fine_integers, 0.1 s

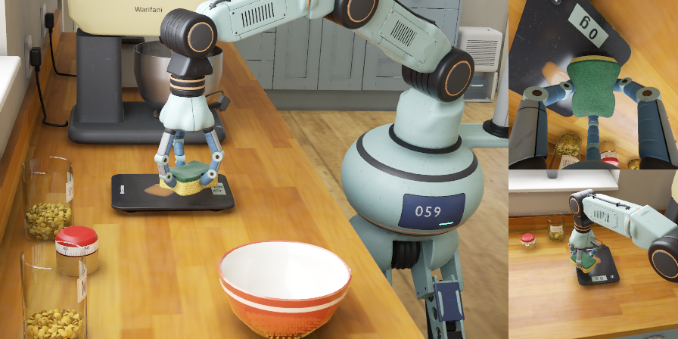R 313 -580 70, 0 0 -100, 99 17 0, 50, tips 0 -33 146, 30 17 147, -28 16 146. Camera 1709 -707 590, -93 16 -34, 16 99 5
31267,-58026,6950,-20242,-23961,-35,5043,0,-3294,14640,2954,1709,14675,-2814,1644,14591

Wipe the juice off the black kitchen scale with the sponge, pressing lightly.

29238,-59206,5550,-20236,-23941,37,3598,0,-2694,14535,2176,1227,14454,-2073,1224,14368
